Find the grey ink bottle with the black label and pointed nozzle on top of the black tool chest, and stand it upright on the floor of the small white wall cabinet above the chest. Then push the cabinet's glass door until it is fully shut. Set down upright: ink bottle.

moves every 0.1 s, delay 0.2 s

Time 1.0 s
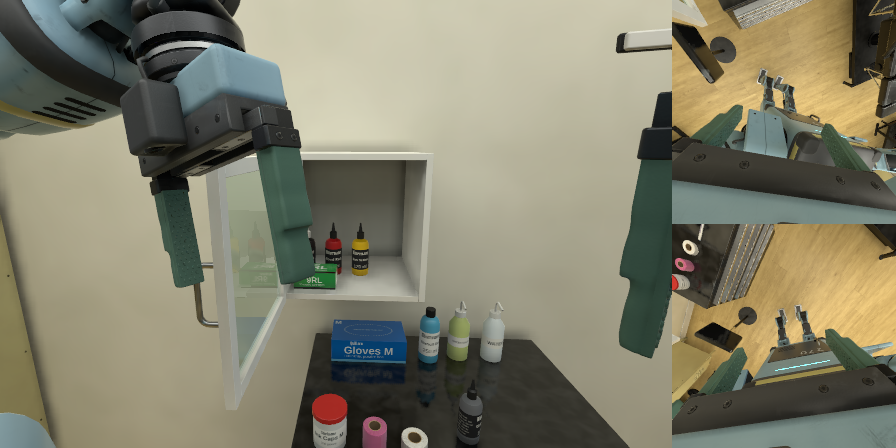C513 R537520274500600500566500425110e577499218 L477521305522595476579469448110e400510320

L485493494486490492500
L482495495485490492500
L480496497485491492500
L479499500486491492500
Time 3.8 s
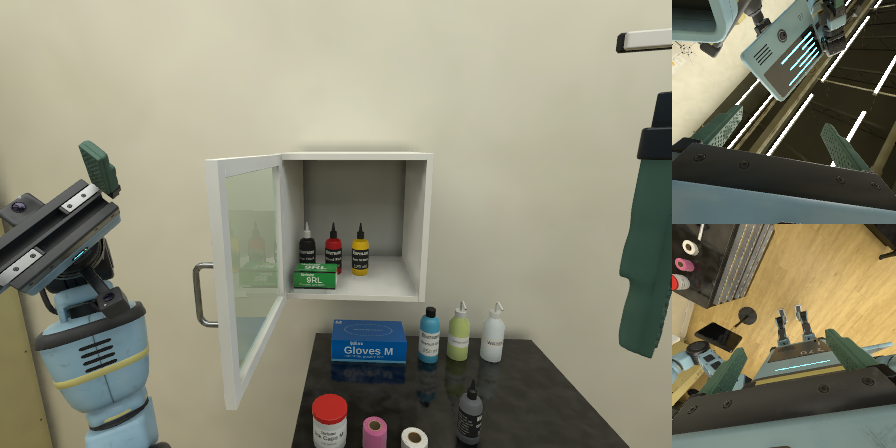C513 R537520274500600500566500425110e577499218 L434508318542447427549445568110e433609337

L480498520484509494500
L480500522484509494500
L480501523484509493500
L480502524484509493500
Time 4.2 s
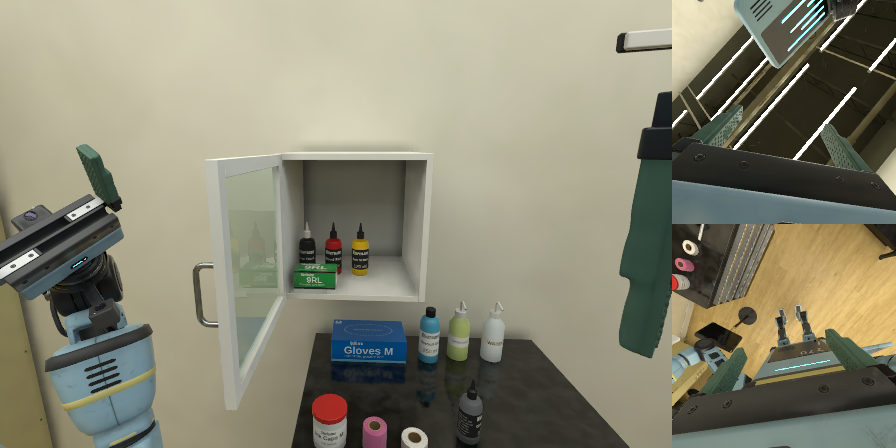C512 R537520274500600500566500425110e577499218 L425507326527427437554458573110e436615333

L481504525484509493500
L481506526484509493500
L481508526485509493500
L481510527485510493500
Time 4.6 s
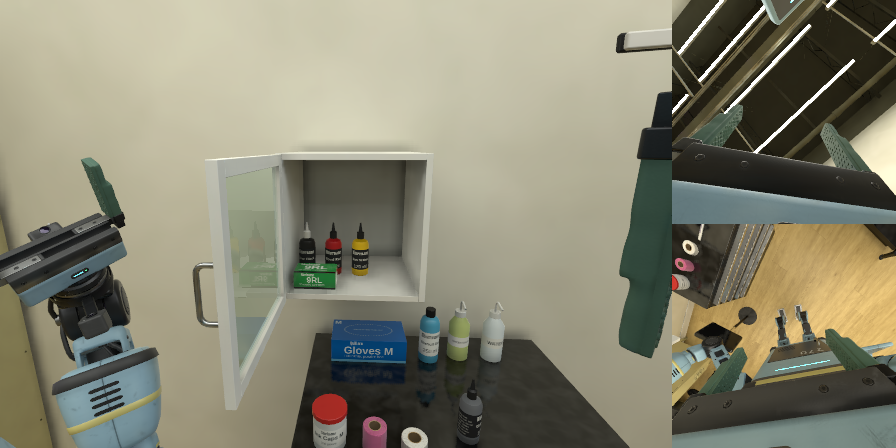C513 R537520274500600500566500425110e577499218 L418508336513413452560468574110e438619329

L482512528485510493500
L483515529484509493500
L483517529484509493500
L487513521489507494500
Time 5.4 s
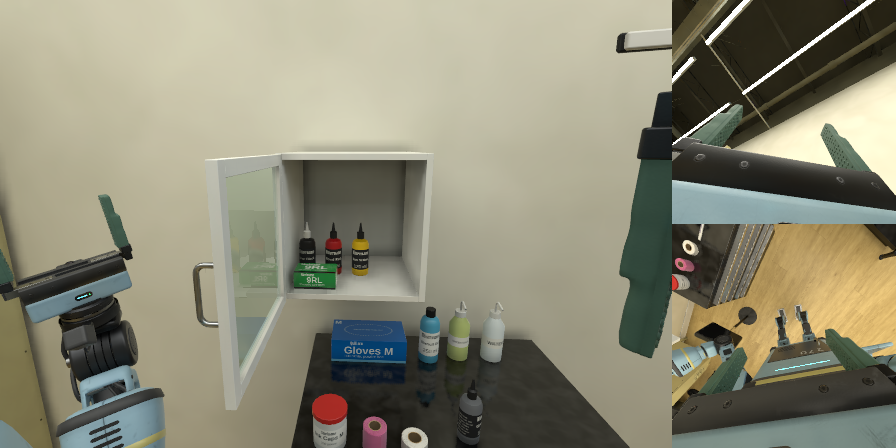C513 R537520274500600500566500425110e577499218 L405517355490402486572483567110e442627319

L505508506497502499500
L512521516492506496500
L516531524488508494500
L515535527485508494500
L510537526484508494500
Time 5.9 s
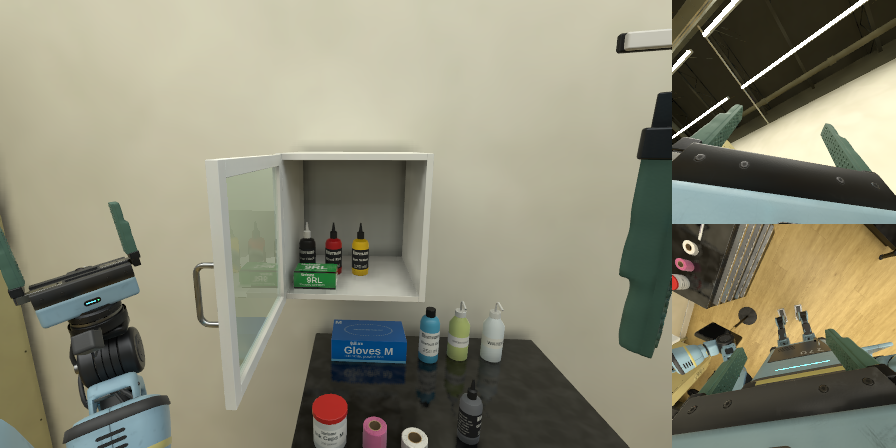C512 R537520274500600500566500425110e577499218 L408523360485401494575485564110e448631313

L507538525483508493500
L506538524483508493500
L506538523484507494500
L505538523484507494500
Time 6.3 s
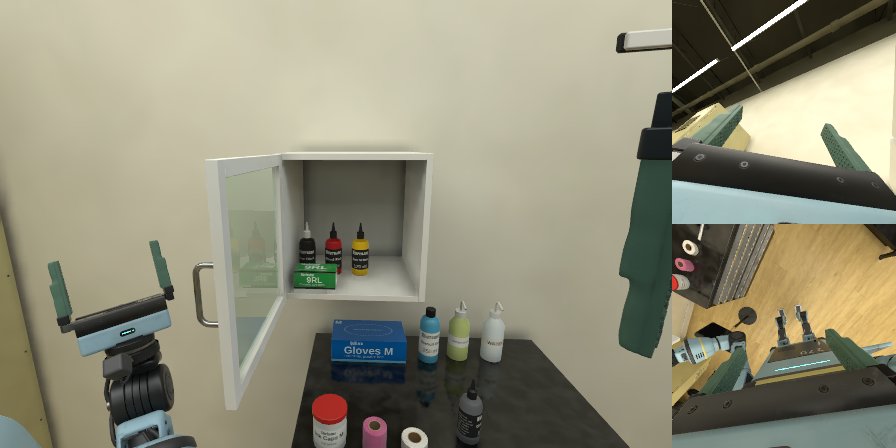C513 R537520274500600500566500425110e577499218 L412537370477404517581491558110e453635304

L505539522483508494500
L505539520484509494500
L505539518484509493500
L505539518484509493500
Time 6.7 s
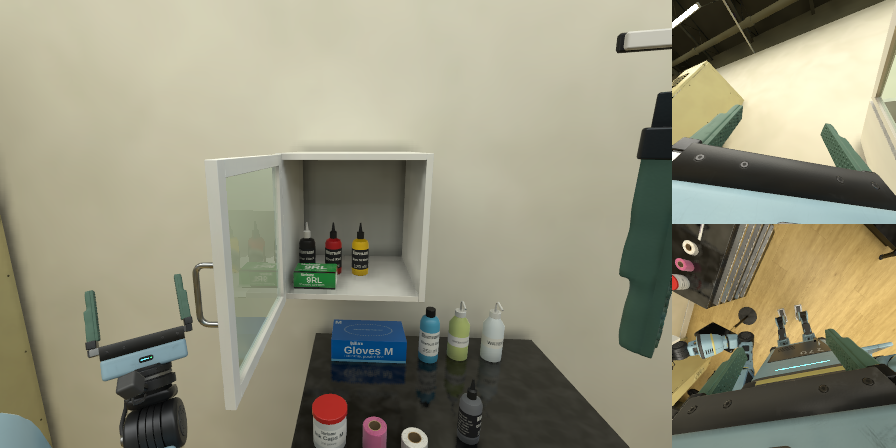C513 R537520274500600500566500425110e577499218 L415554380472414543587497550110e456639294

L507538517485509493500
L509538516486510492500
L510537515486511491500
L512536515486511491500
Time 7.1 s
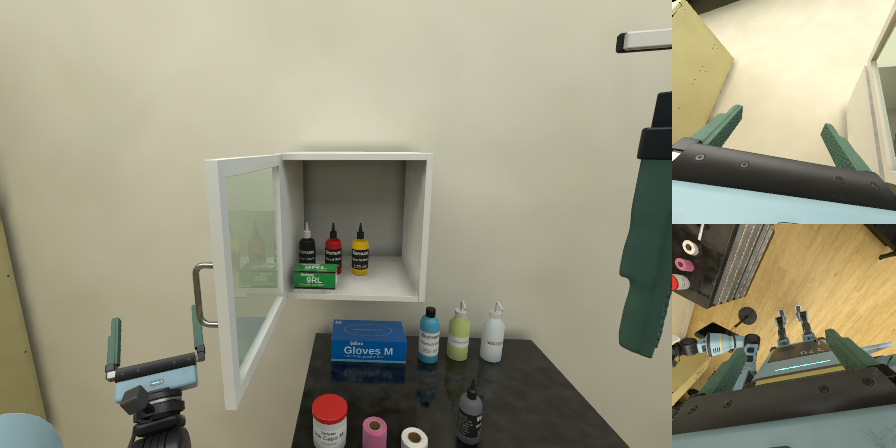C512 R537520274500600500566500425110e577499218 L417571388472430565593498538110e455640285

L515534514487511491500
L520532514487511491500
L524531513487512491500
L528529512488512491500
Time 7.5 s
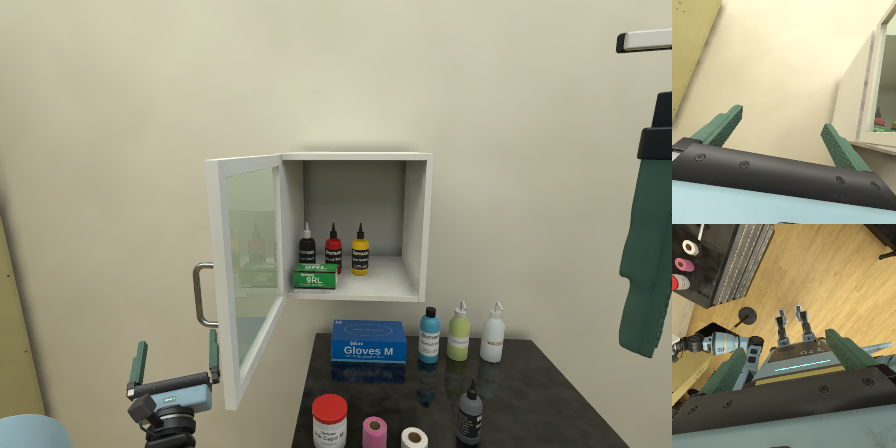C512 R537520274500600500566500425110e577499218 L424588396477450584597489521110e454641278

L533527511488512492500
L541523509488513493500
L548520507488515495500
L553517505488515497500
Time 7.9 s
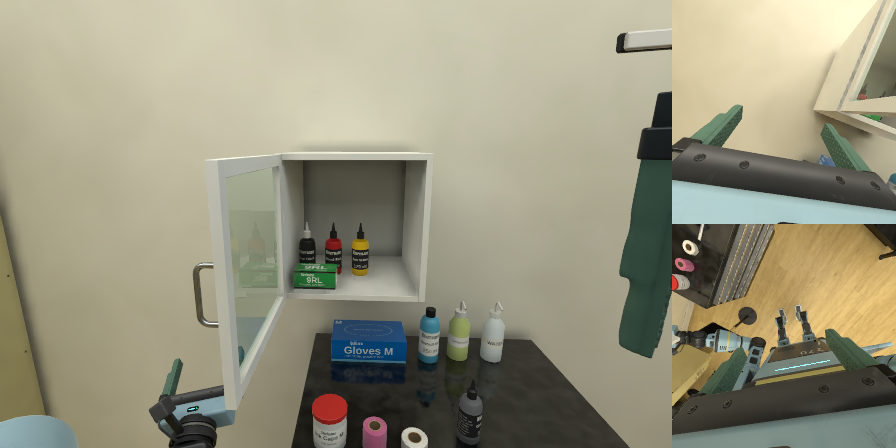C512 R537520274500600500566500425110e577499218 L435599400486467593598480508110e454641276

L556513503489515499500
L559508501491515500500
L559506499492515501500
L560504496492515502500e507499507
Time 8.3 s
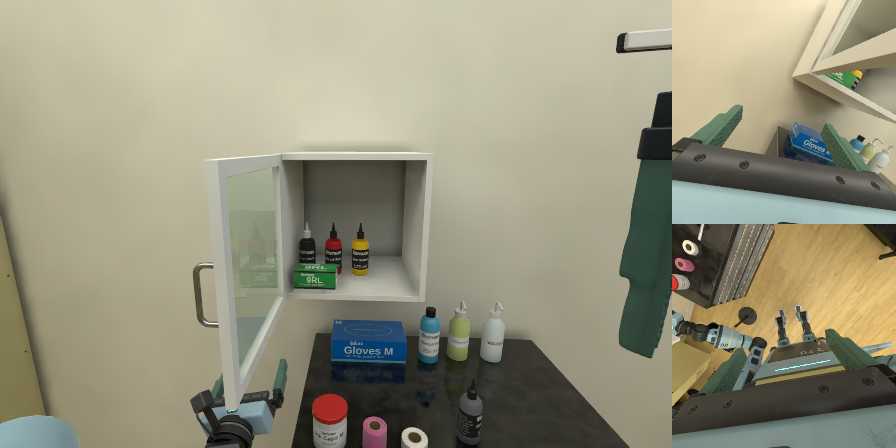C512 R537520274500600500566500425110e577499218 L458606403506484598596475490110e454641276

L559503495493514504500
L559502493493514504500
L558502493493514504500
L558503491493513505500
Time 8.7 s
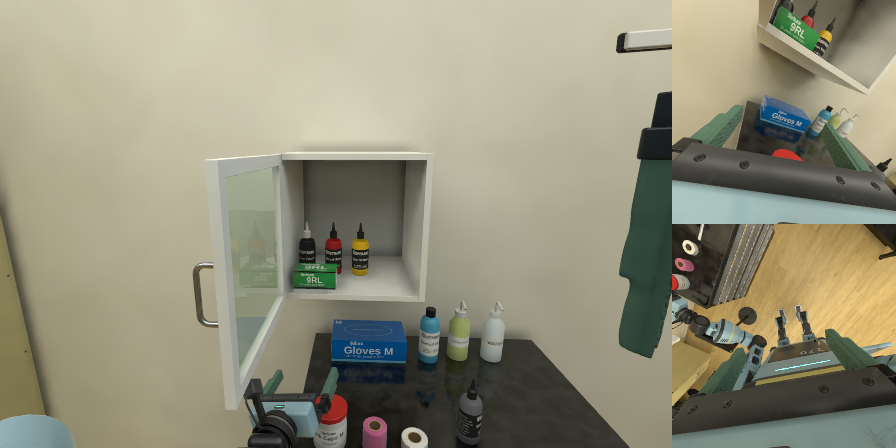C513 R537520274500600500566500425110e577499218 L484608402528496596593476472110e457641279

L557503490493513506500
L558504488493512507500
L557506488492511508500
L556508487491511508500
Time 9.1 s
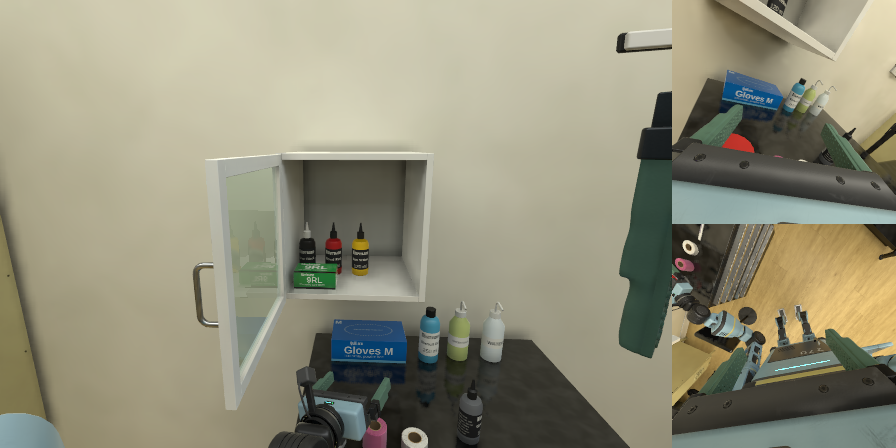C513 R537520274500600500566500425110e577499218 L509609398546508588588479457110e463640283

L554510486490510510500
L552513486490507512500e535487506
L551515486490504513500
L545517487490501515500
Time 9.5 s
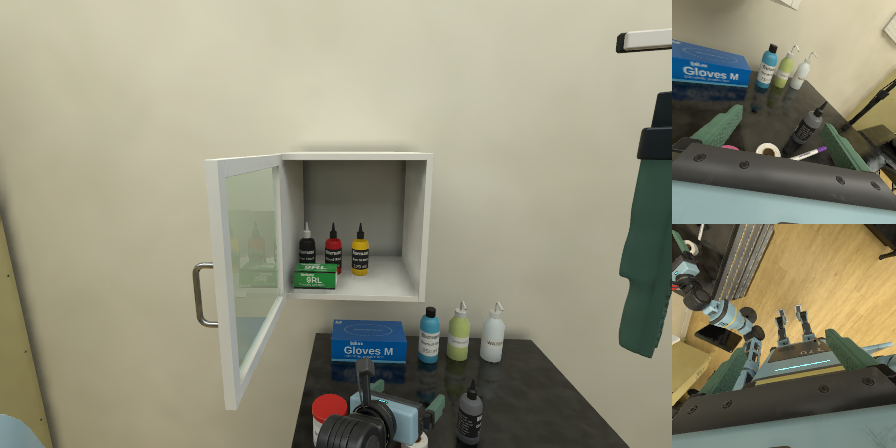C513 R537520274500600500566500425110e577499218 L534612393557526578582484445110e474636288

L535518491492498515500e524486509
L523516495494496513500e514489511
L513512498496495510500e511491506
L507505499499496506500
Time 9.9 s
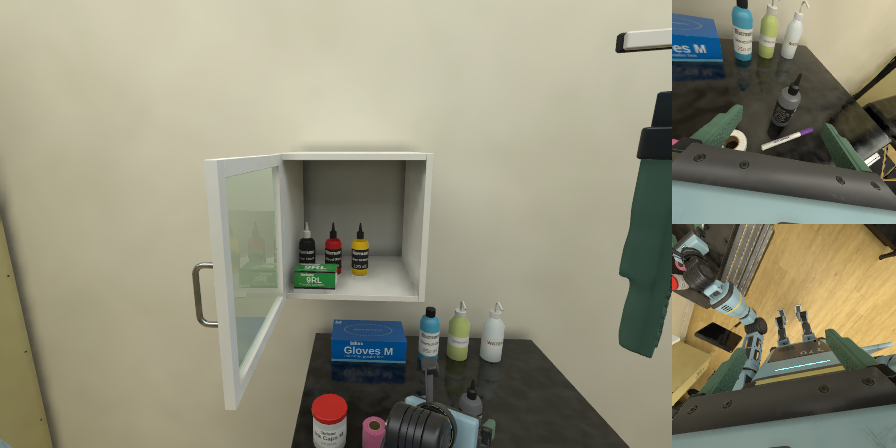C512 R537520274500600500566500425110e577499218 L555621388549550572584495446110e489628292

hold
L500501500
hold
hold
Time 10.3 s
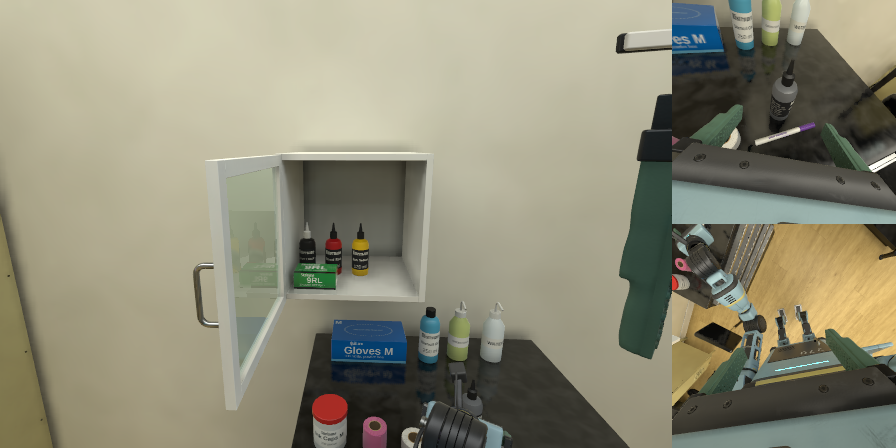C512 R537520274500600500566500425110e577499218 L557623388541555573587500450110e492627292

hold
L504504508
L509510518
L513514525
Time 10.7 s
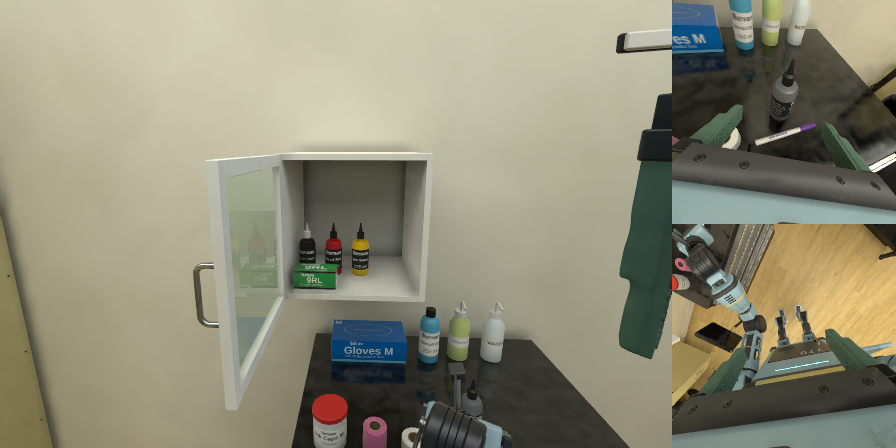C512 R537520274500600500566500425110e577499218 L558623388542555573587500450110e492627293

L514516529500500500484
L514516528
L513515526499501500466
L510511520
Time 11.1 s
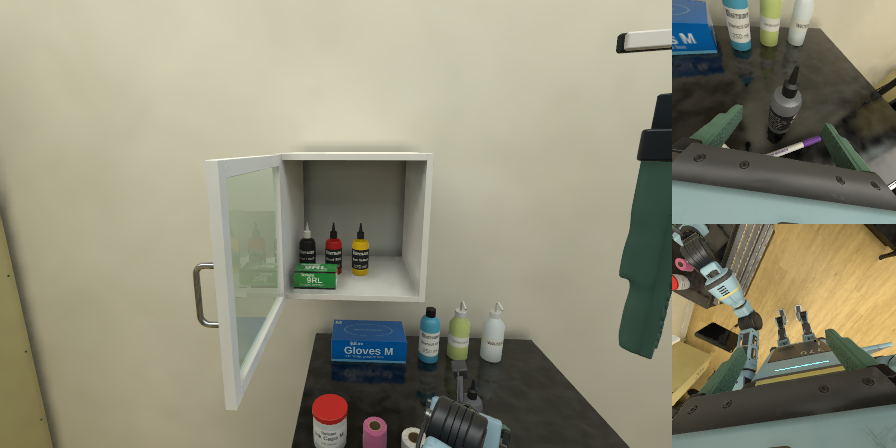C513 R537520274500600500566500425110e577499218 L563630399541555573587500450101e494621302

L507507515500500500500
L504504507
hold
hold
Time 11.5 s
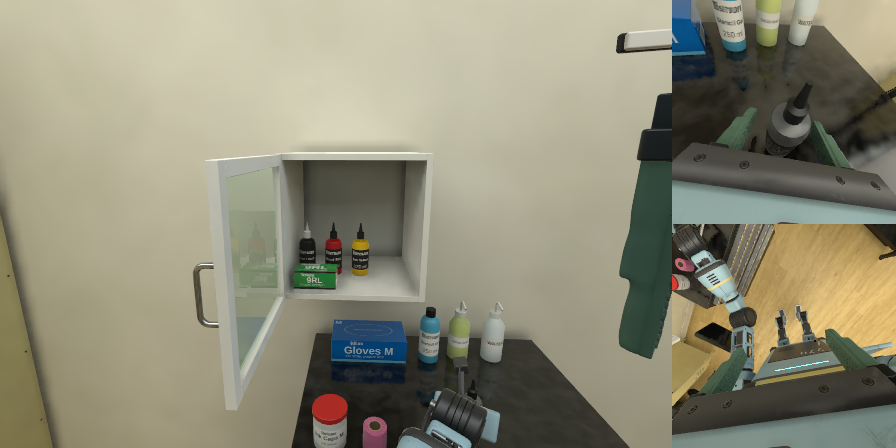C513 R537520274500600500566500425110e577499218 L567634407542556572587500450075e496617308

L500500500500500500465
hold
hold
hold
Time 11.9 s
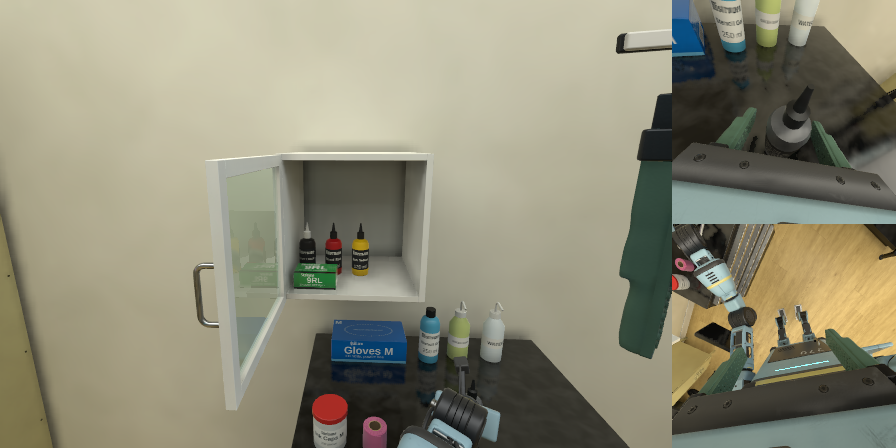C513 R537520274500600500566500425110e577499218 L567634407542555572587500450064e496617308

hold
hold
L500500500500500500495
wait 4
L500488497
L499474495500499500500
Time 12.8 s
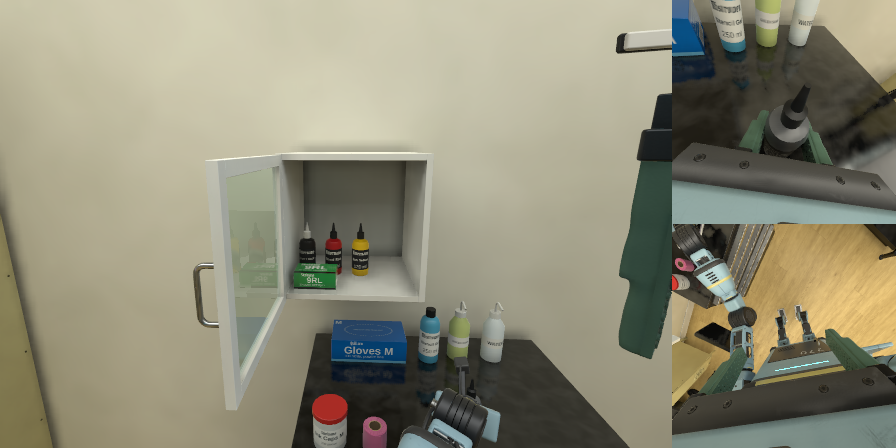C513 R537520274500600500566500425110e577499218 L567634408542555572587500450043e496617308

L498460493500497500500
L495454492500496500500
L488450494501494500500
L480452497500493500500
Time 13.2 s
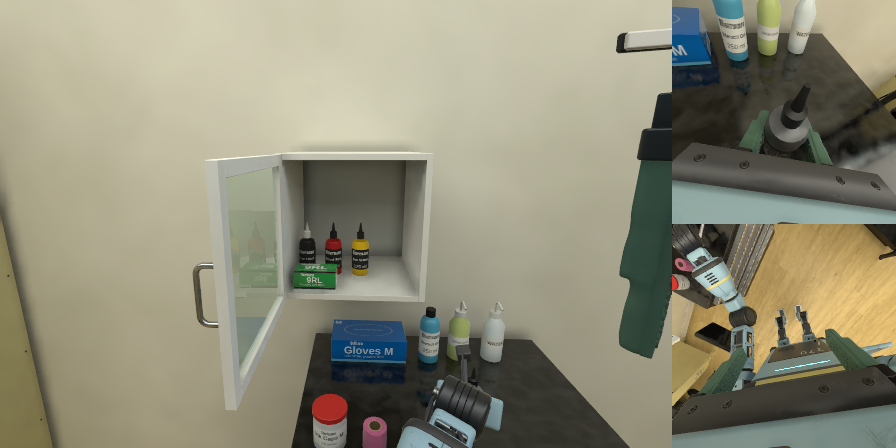C513 R537520274500600500566500425110e577499218 L567624405540556573587500452043e498616307

L472454500500491500500
L467457503500490500500
L464459504500490500500
L462460505500490500500
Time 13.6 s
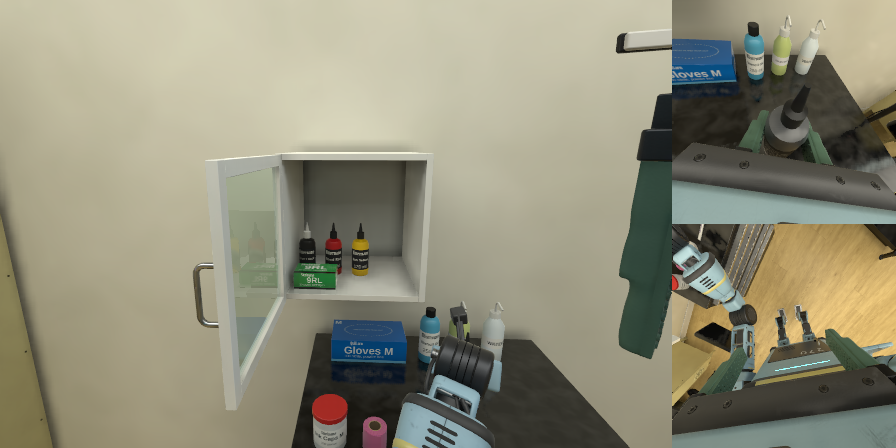C513 R537520274500600500566500425110e577499218 L558604404533555577592500461043e501613307

L461460506500490500500
L461460506500490500500
L461460505500491501500
L463461504501491501500
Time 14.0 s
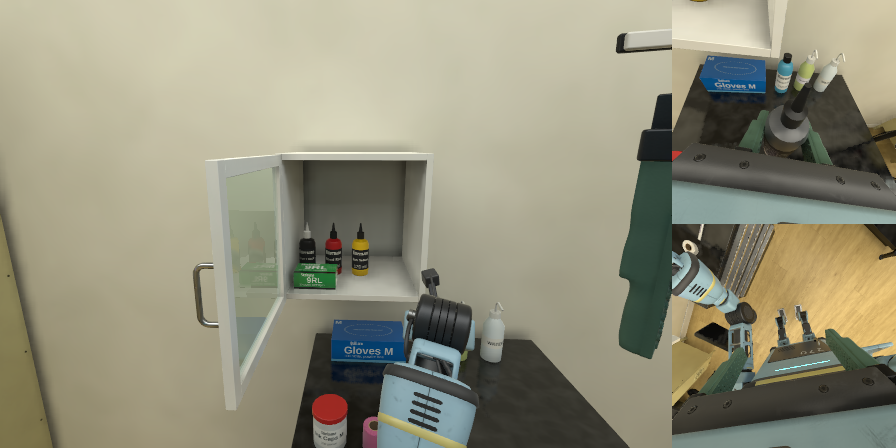C513 R537520274500600500566500425110e577499218 L540584405520555581597499476043e503608313

L465462504501491500500
L467465504500492500500
L474473503500494500500
L480480502500496500500
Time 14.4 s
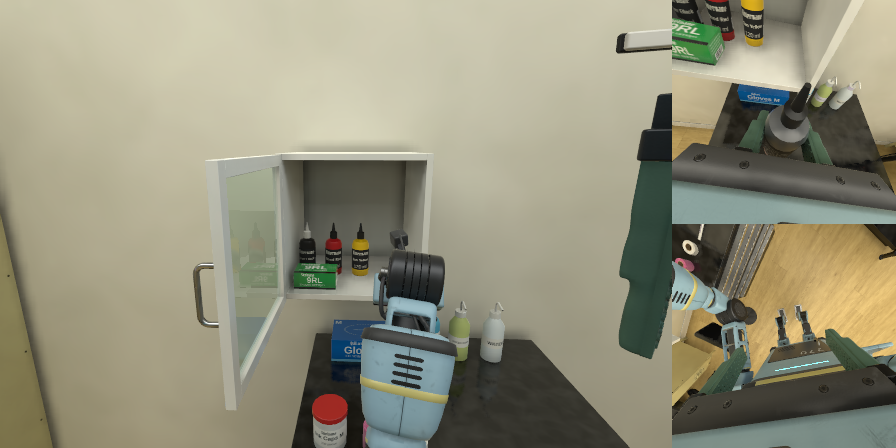C513 R537520274500600500566500425110e577499218 L526570407510555583599500488043e503602318

L490489501500498500500
hold
L500500500
L500500500
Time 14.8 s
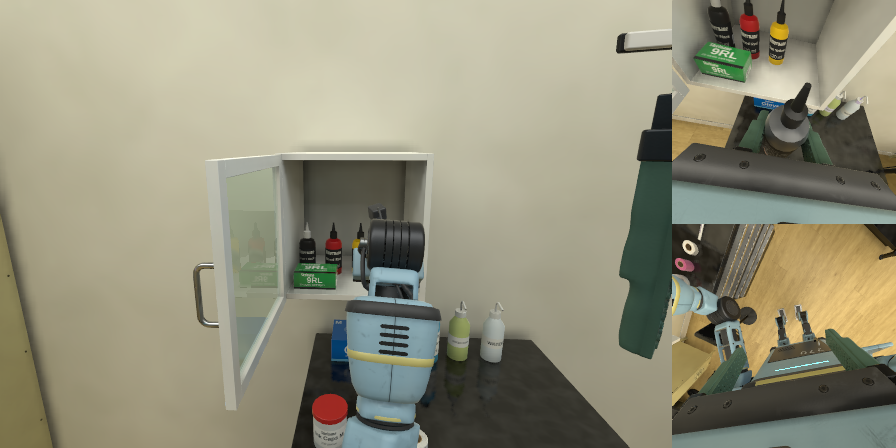C513 R537520274500600500566500425110e577499218 L517561408505555583600500494043e503597323

L500500502
L501501512
L501502525
L502503538
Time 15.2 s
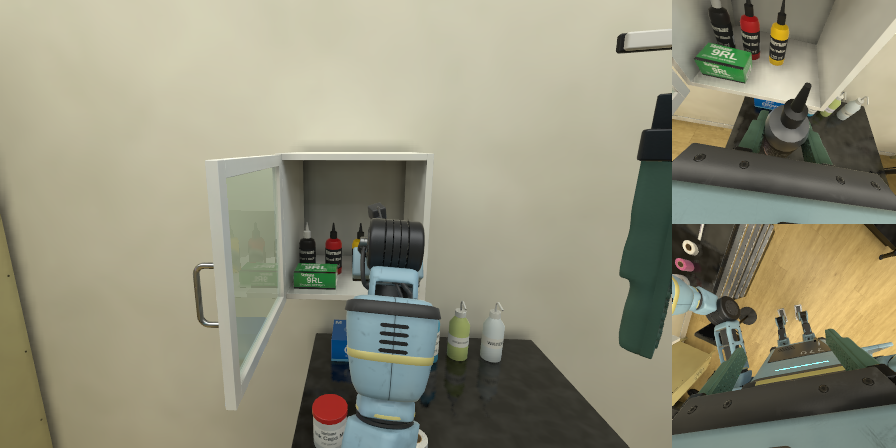C513 R537520274500600500566500425110e577499218 L517561409505555583600500494043e503597323

L503503547
L503503551
L502503551501499500500
L502503548
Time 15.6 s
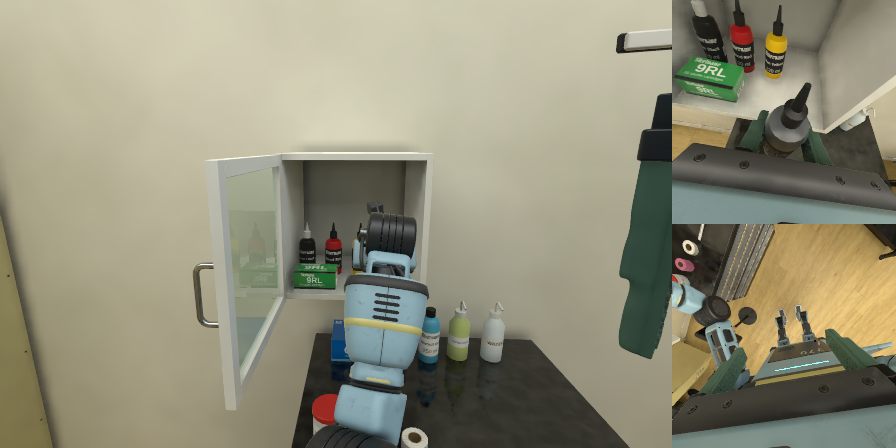C513 R537520274500600500566500425110e577499218 L518562429505556583600500494043e499588332

L502503542
L502503532
L501504522
L501506514
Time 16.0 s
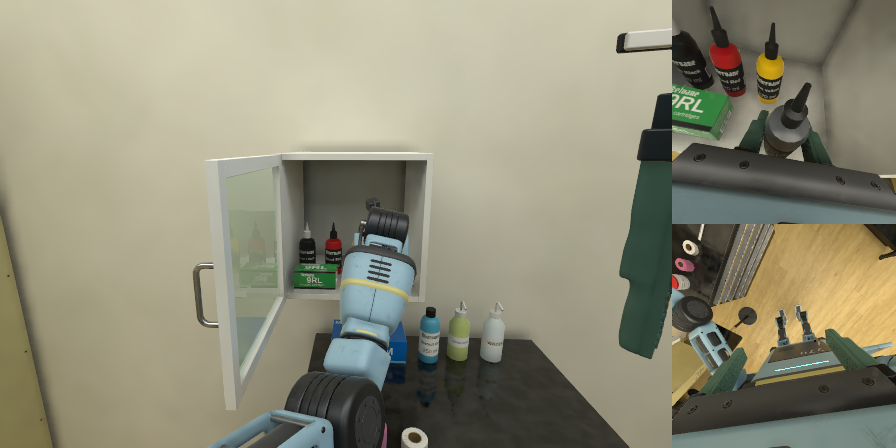C513 R537520274500600500566500425110e577499218 L519564446504555583600500496043e495578339

L501508508
L501511504
L500511502500500500525
hold
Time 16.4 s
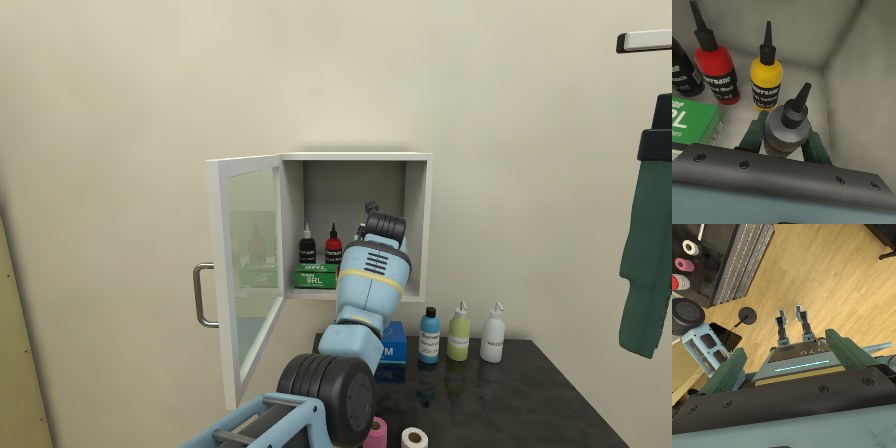C513 R537520274500600500566500425110e577499218 L519568452504555584600500495043e493574342

L500502500
hold
hold
hold
L499499487
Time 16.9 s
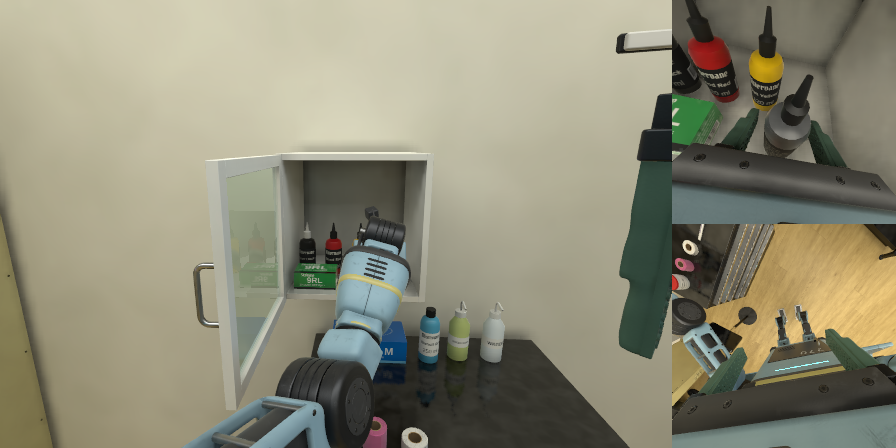C512 R537520274500600500566500425110e577499218 L519569452504555584600500495068e492575342

L498498472
L499497459
L498496452
L496500447502501500500
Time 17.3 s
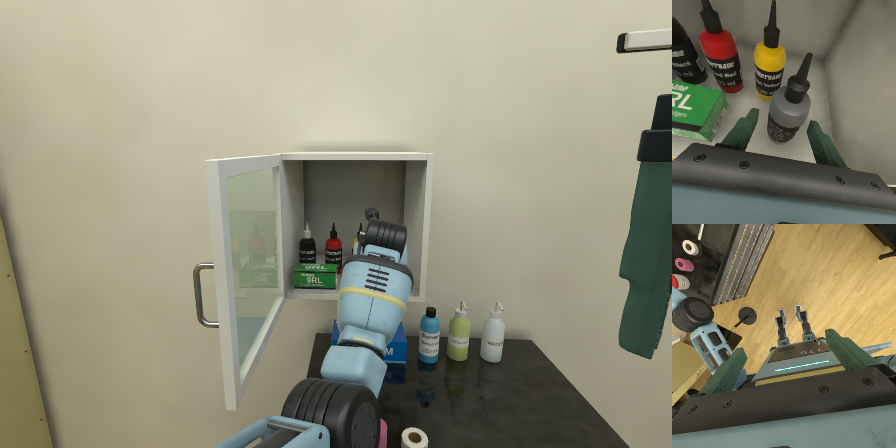C513 R537520274500600500566500425110e577499218 L519569444504555584600500495068e494581339

L493504447505502500460
L490511449510503500460
L487516454514504499460
L485521461516505499460
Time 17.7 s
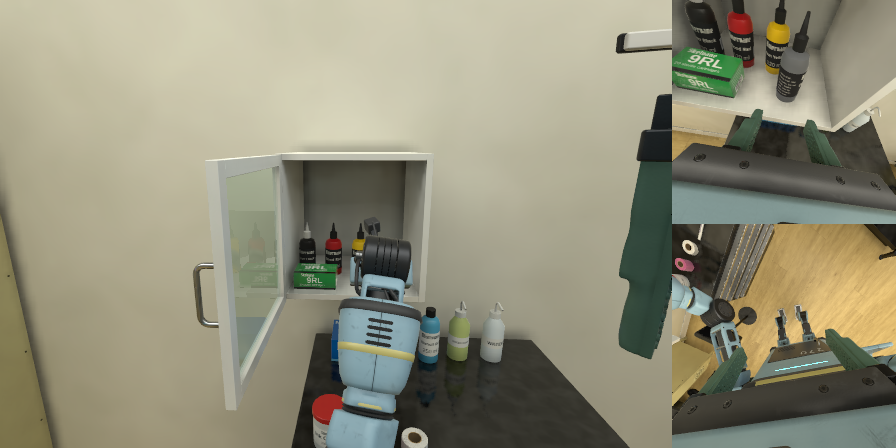C512 R537520274500600500566500425110e577499218 L516570419507547588600500492044e496604324

L484523466517505499470
L484523469518505499500
L484523470518506499500
L484523471518506499500
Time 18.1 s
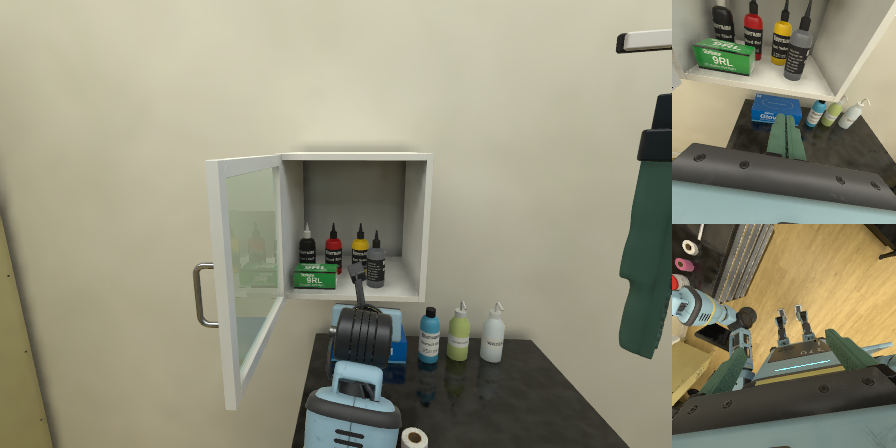C513 R537520274500600500566500425110e577499218 L509579404514524596599502485000e483627305

L483522471518505499500
L480522470519505499500
L476521469519506498500
L469519470518506498500
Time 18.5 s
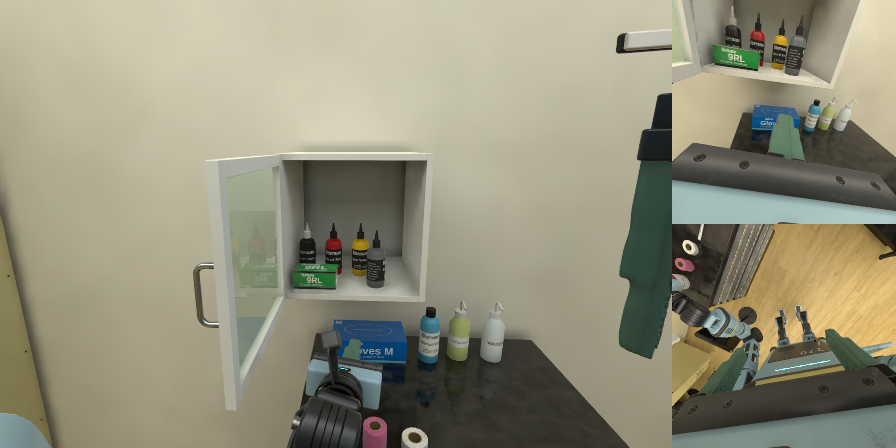C513 R537520274500600500566500425110e577499218 L502589391522497598597506478000e462640283

L463517471516505499500
L457512474514504499500
L452507478512503499500
L449504481509503499500
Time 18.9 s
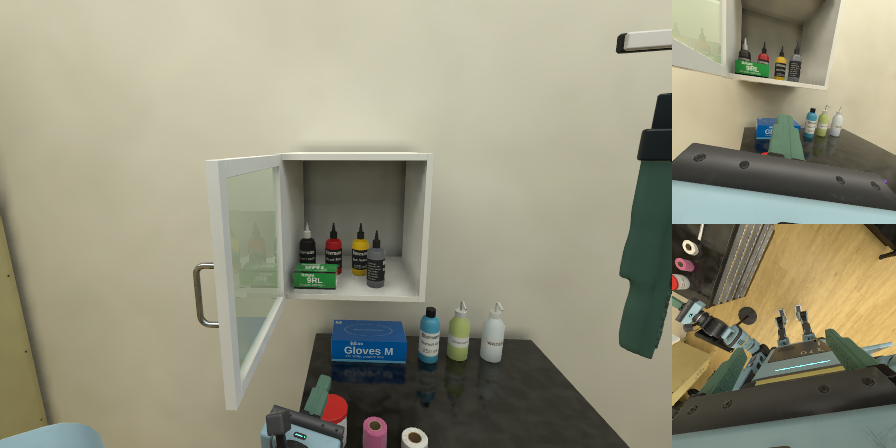C513 R537520274500600500566500425110e577499218 L489596379528476593596509473000e445641266

L448502483508502500500
L448501484508502500500
L449500485508502499500
L453492488509503499500
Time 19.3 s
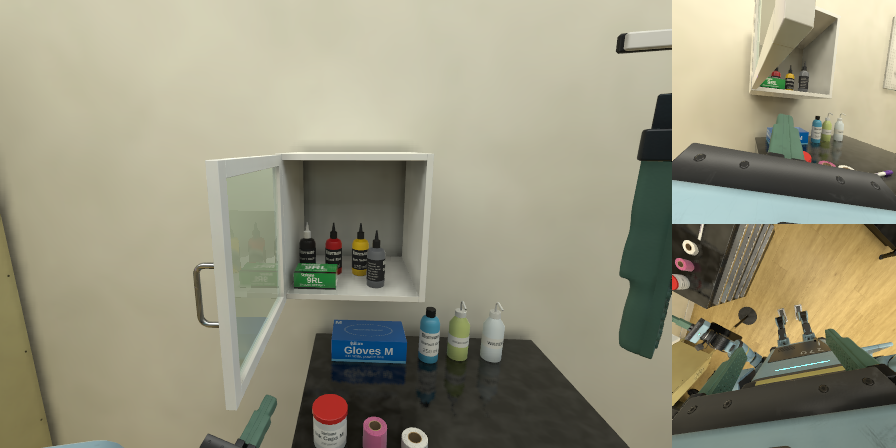C513 R537520274500600500566500425110e577499218 L464598370532462587595513470000e425635249

L462482493512503499500
L482469503515504499500
L502460511515504499500
L510462513513503499500
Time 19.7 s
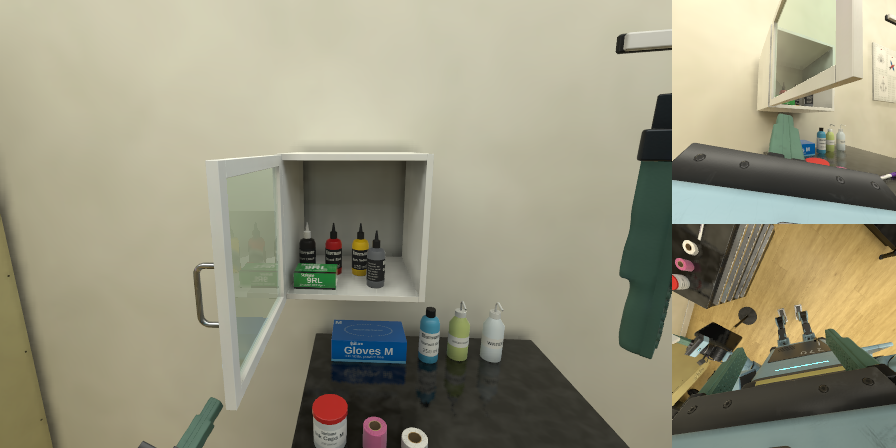C512 R537520274500600500566500425110e578499218 L448591367536447577593518468000e416631249

L508472509510502499500
L504485504
hold
hold
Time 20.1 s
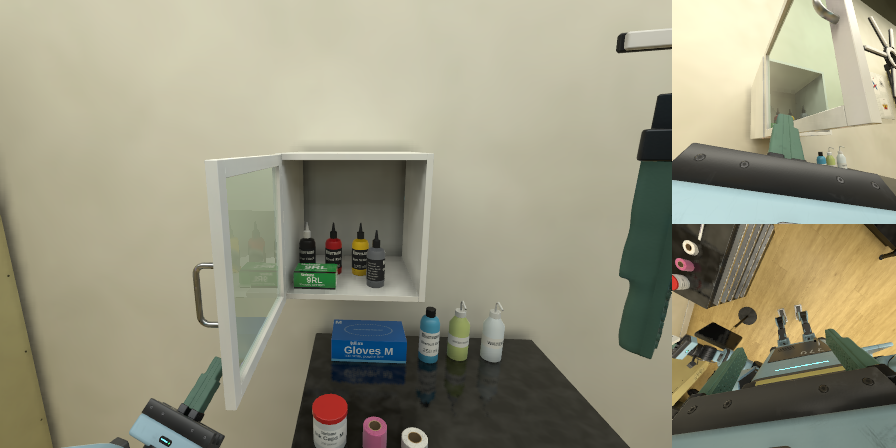C513 R537520274500600500566500425110e577499218 L451578370538436567592522468000e416634260

hold
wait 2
L512500500499501500500
L524500499497502500500
L530500499496501499500
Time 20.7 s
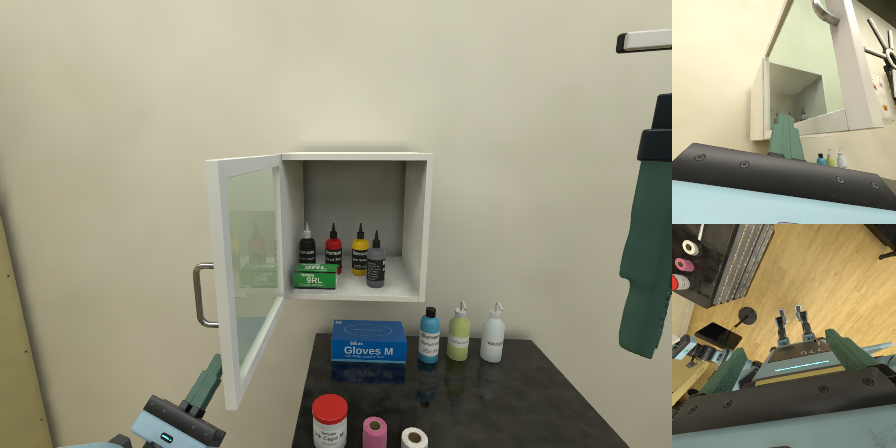C513 R537520274500600500566500425110e577499218 L451578370538436567592522468000e416634260

L531501500495501499500
L535501501493502500500
L538500502491502499500
L540500505489502499500
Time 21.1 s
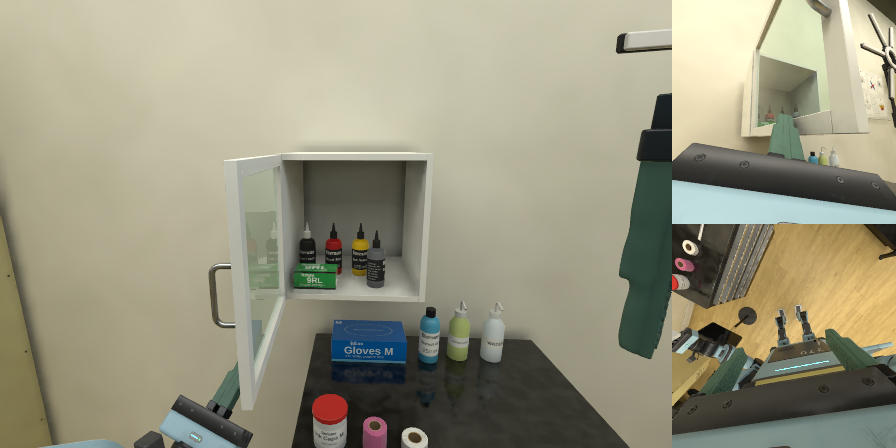C512 R537520274500600500566500425110e577499218 L465578370539441570592518464000e421636262

L540500509488502499500
L539501512488502498500
L538501514489502498500
L538501514489502498500
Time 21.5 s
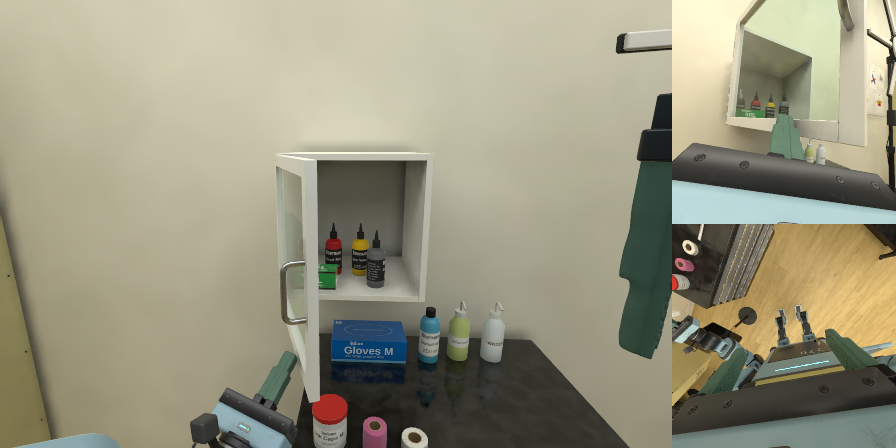C512 R537520274500600500566500425110e577499218 L482578373540452578591510459000e428639270

L538500515489502498500
L539500516489501498500
L539501517489500498500e537500526
L539501519488500497500e540498525
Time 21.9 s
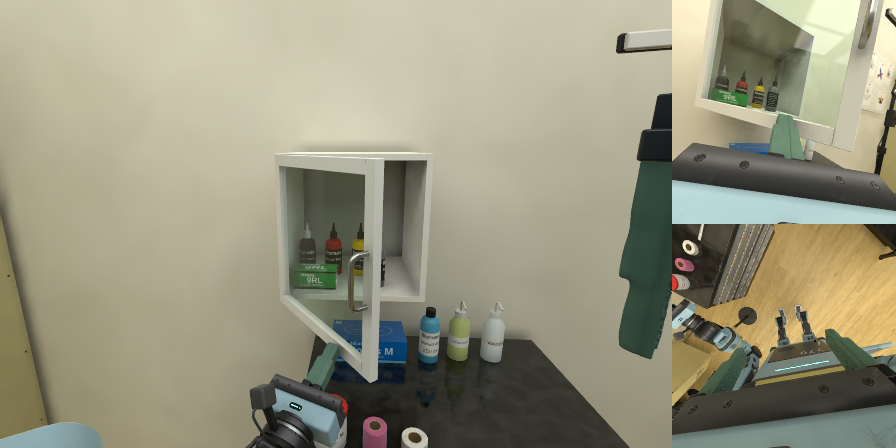C512 R537520274500600500566500425110e577499218 L499578380541464584590499456000e442641282

L539500523488500497500e544494525
L538500527488500497500e545490525
L536500530489500497500
L533501532489500497500
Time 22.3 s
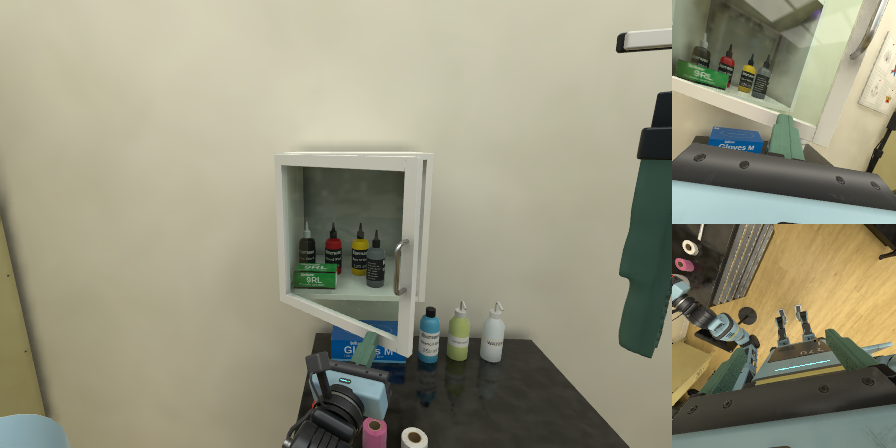C513 R537520274500600500566500425110e577499218 L513578388539475589590489457000e456640290

L529501533489499497500
L524501531490499497500
L519500528492499497500
L516500528493499497500
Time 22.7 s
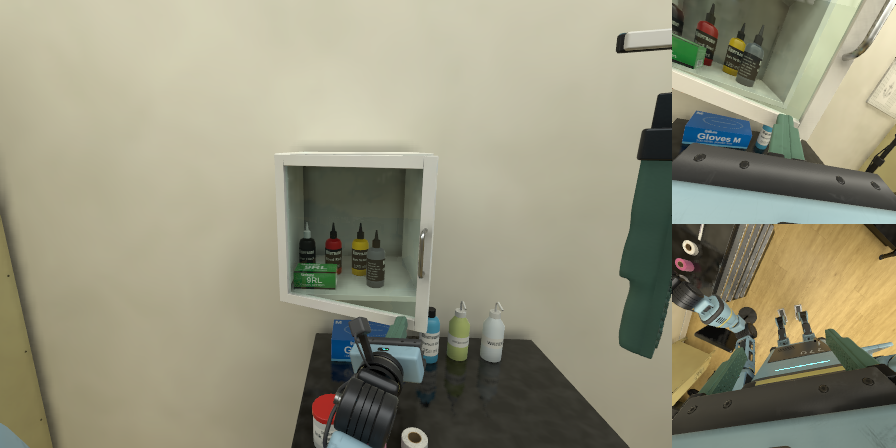C513 R537520274500600500566500425110e577499218 L528578402538489592589478460000e474633300

L515500528493499497500
L513501526493499498500
L510501523494499498500
L506500519495499498500
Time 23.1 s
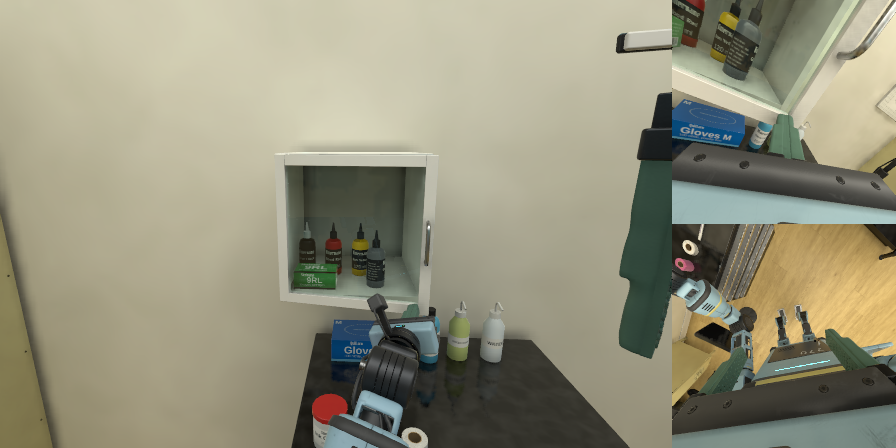C512 R537520274500600500566500425110e577499218 L536578415536497593588469464000e484625308

L504500515497499499500
L504500513498500500500
L503500511498500499500
L501500507
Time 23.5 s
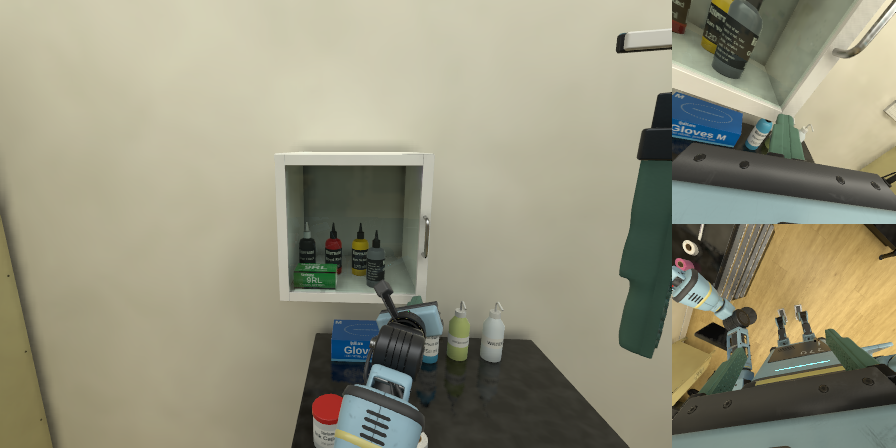C513 R537520274500600500566500425110e577499218 L540578424535503594588464468000e489618315

L501500505
hold
L501500505500500500500
L501500503
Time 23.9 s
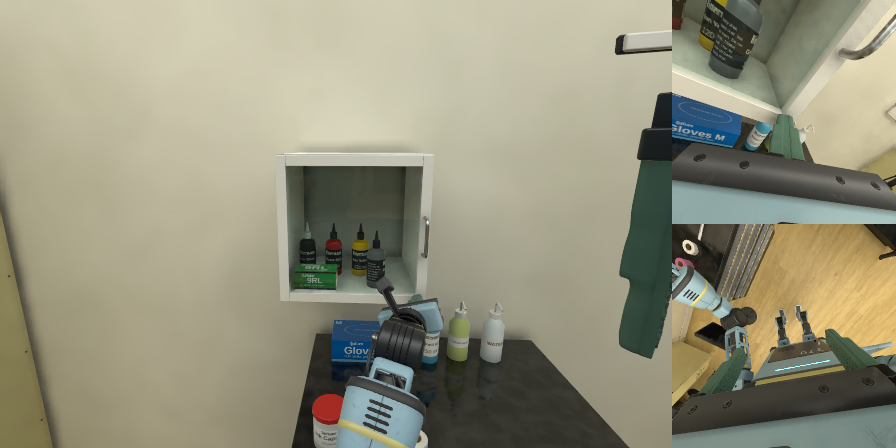C512 R537520274500600500566500425110e578499218 L540578426535505594588463469000e490617316

L500499494
L500497483500500500540
L499495470500500500540
L498494460500500500540
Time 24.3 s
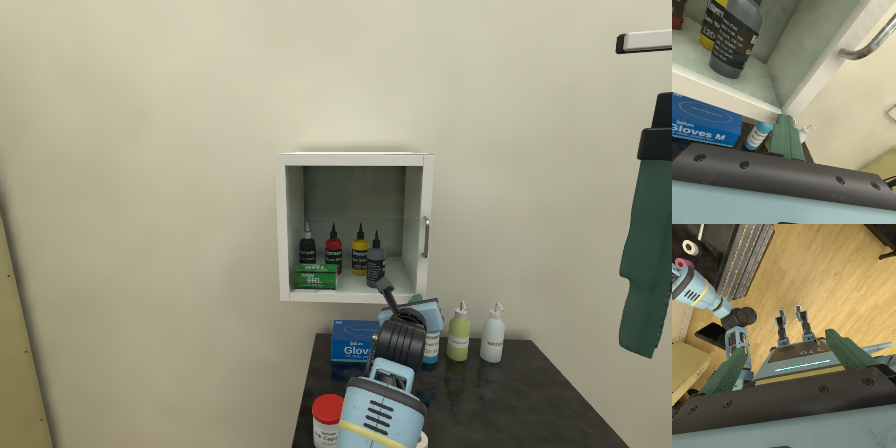C513 R537520274500600500566500425110e577499217 L540578423535505594588463469000e490618313

L498494458500500500540
L498495462500500500540
L498496470500500500540
L499497478500500500540
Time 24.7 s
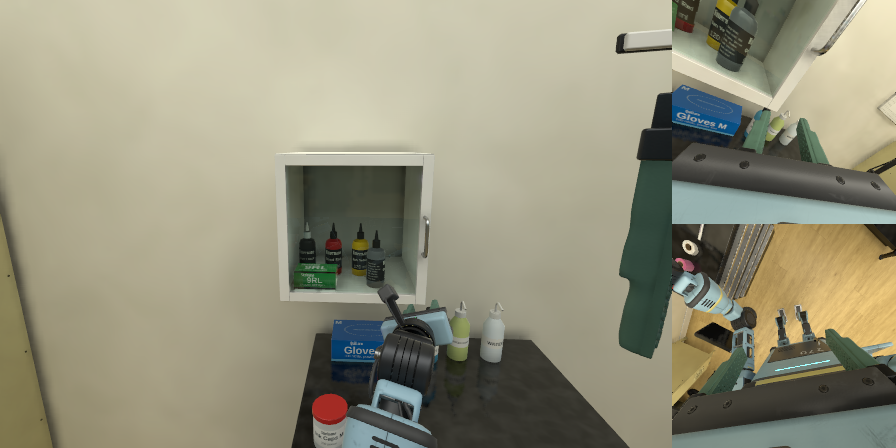C512 R537520274500600500566500425110e577499218 L539576409535505594588463469045e491622305

L500498488500500500536
L500499496
hold
hold
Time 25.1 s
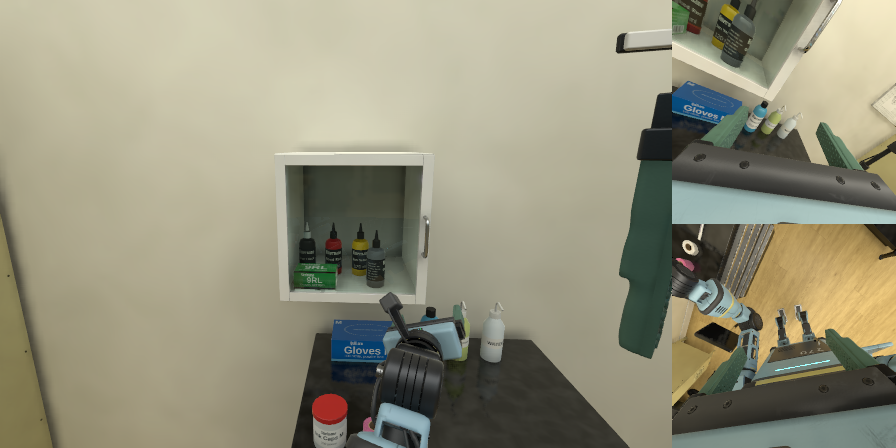C512 R537520274500600500566500425110e577499218 L539574399535505593588463469109e492625298

hold
hold
L500500500
hold
